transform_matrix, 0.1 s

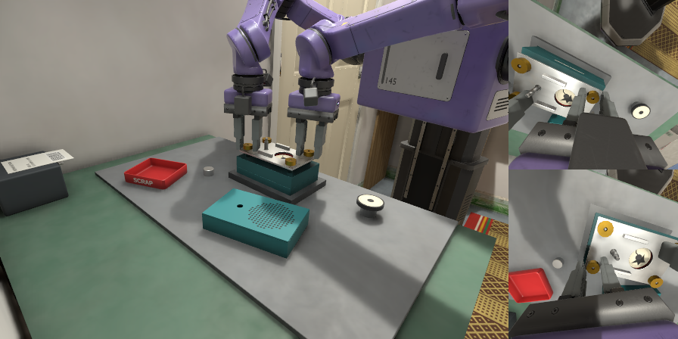R 548 -105 96, 0 0 -100, -67 74 0, 29. L 452 -6 96, 0 0 -100, -54 84 0, 29. Base. Camera 866 448 325, -47 -78 -42, -86 51 2
right matrix: -0.742 -0.670 -0.004 0.548 -0.670 0.742 0.000 -0.105 0.004 0.003 -1.000 0.096; gripper: 0.029
left matrix: -0.841 -0.541 -0.002 0.452 -0.541 0.841 0.000 -0.006 0.002 0.001 -1.000 0.096; gripper: 0.029
base: 0.000 0.000 0.000

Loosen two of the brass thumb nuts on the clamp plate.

right matrix: -0.963 -0.268 -0.005 0.548 -0.268 0.963 0.003 -0.105 0.004 0.004 -1.000 0.096
left matrix: -0.994 -0.112 -0.003 0.452 -0.112 0.994 -0.008 -0.006 0.004 -0.007 -1.000 0.096
